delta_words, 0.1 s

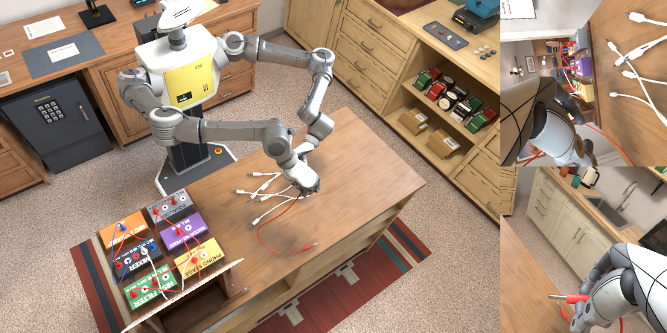R 195 1000 579, 4 100 4, 83 -1 -56, 2, tips 17 37 122, 19 62 124, 7 48 68, -11 47 60. L 196 1139 697, 7 56 -83, 100 0 8, 13, tips 16 -30 122, 18 -71 123, 7 -47 80, -11 -43 71. Base. Camera 1288, 1 83 55, 100 -2 0

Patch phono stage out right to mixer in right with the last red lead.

R left 3 up 34 away 7 tipnear 6 ccw 6 tipleft 4 close 2t501506498i501494497m500500501r500500501 L left 3 down 3 near 9 ccw 2 open 1t500500500i500500500m500500500r500499499 B500500500
